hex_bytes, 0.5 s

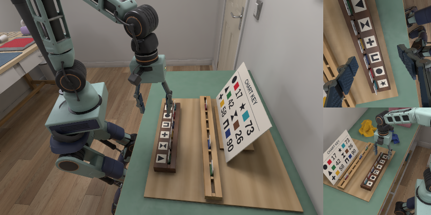R -60 409 465, 1 100 -1, -99 1 12, 80. Camera 592, -6 66 75, 100 9 0

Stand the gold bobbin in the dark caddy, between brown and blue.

done
